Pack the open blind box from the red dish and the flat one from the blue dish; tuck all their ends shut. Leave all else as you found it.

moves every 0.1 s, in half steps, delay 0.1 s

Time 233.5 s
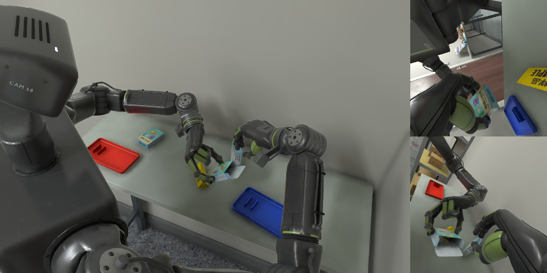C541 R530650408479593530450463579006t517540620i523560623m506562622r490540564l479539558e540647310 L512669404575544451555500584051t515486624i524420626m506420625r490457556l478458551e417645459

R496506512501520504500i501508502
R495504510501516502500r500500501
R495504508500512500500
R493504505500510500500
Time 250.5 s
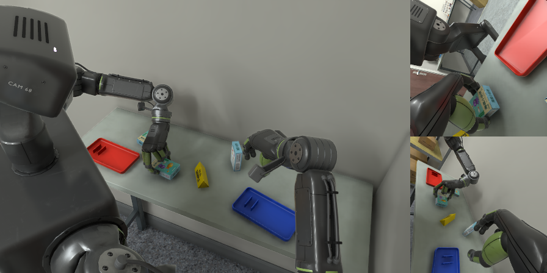C541 R535642386496596528459473587041t515519625i524574626m506575625r490540566l478539560e544642290 L469689430530593478554502584051t515487624i523420626m506421625r490457556l478458551e399631464

hold
hold
L499504498
L499508498499500498500
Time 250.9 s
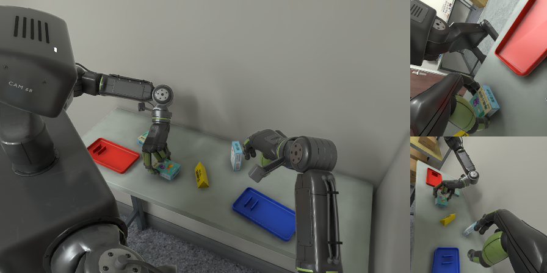C541 R535642386496596528459473587041t515519625i524574626m506575625r490540566l478539560e544642290 L469689430530593478554502584051t515487624i523420626m506421625r490457556l478458551e399631464

L499508498
L499506498t501487499i500505500m500507499
L499504498t500496500i500502500m500502500
Lt500501500i500499500m500499500
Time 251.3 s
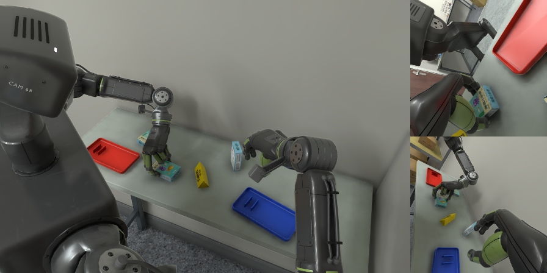C541 R535642386496596528459473587041t515519625i524574626m506575625r490540566l478539560e544642290 L470692430531593478554502584052t515487624i523420626m506421625r490457556l478458551e399632463

Lt500503500i500497500m500497500
Lt500505500i500495500m500495500
Lt500507500i500493500m500493500r500502504l501502503
Lt500504500i500496500m500495500l501503505
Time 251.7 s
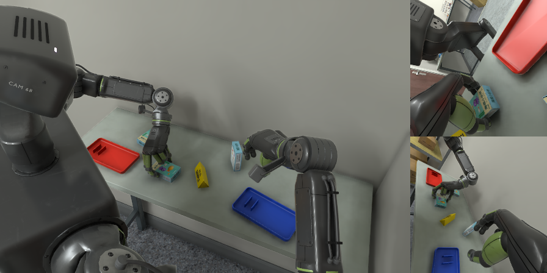C541 R535642386496596528459473587041t515519625i524574626m506575625r490540566l478539560e544642290 L470692430531593478554502584060t515491624i523416626m506417625r490457556l478458551e399632463

Lr500502507l501503505
Lr500500504l500501505
Lr500500502
Lr500500502l500500503
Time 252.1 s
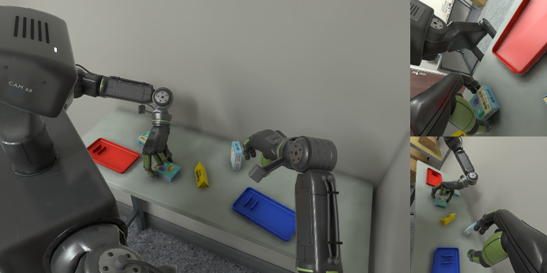C541 R535642386496596528459473587041t515519625i524574626m506575625r490540566l478539560e544642290 L470692430531593478554502584066t515494624i523413626m506413625r490459562l478461557e399632463

hold
Lr500500502
L499496498r500500502
L497482499
L494466500r500501501
L486446503
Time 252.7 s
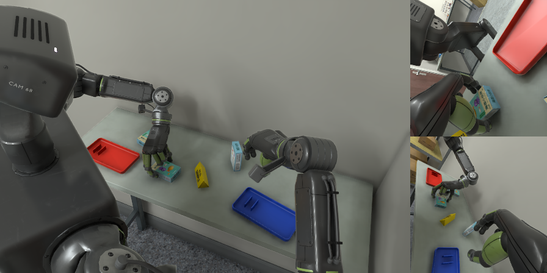C541 R535642386496596528459473587041t515519625i524574626m506575625r490540566l478539560e544642290 L469690430531593478554502584066t515494624i523413626m506413625r490459565l478461559e399631463

L477432506
L465430510
L462436512
L467452510
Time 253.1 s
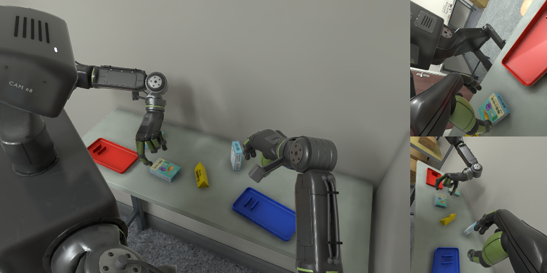C541 R535642386496596528459473587041t515519625i524574626m506575625r490540566l478539560e544642290 L465677432531593478554502584066t515494624i523413626m506413625r490460566l478461559e393626464

L479472506
L490486502
hold
hold
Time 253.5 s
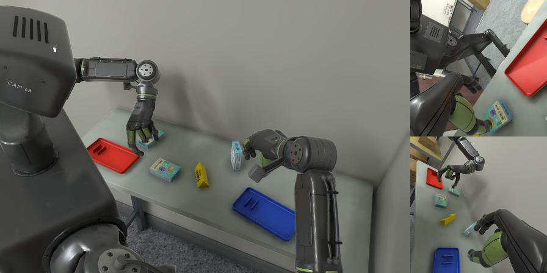C541 R535642386496596528459473587041t515519625i524574626m506575625r490540566l478539560e544642290 L459670434531593478554502584066t515494624i523413626m506413625r490460566l478461559e388622463

hold
hold
hold
hold
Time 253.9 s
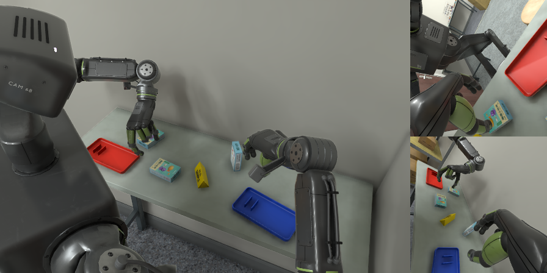C541 R535642386496596528459473587041t515519625i524574626m506575625r490540566l478539560e544642290 L460670434531593478554502584066t515494624i523413626m506413625r490460566l478461559e388622463

hold
hold
hold
hold
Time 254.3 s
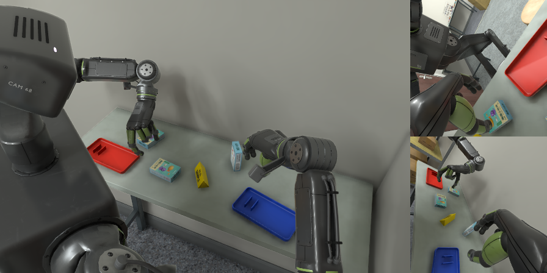C541 R535642386496596528459473587041t515519625i524574626m506575625r490540566l478539560e544642290 L460670434531593478554502584066t515494624i523413626m506413625r490460566l478461559e388622463

done
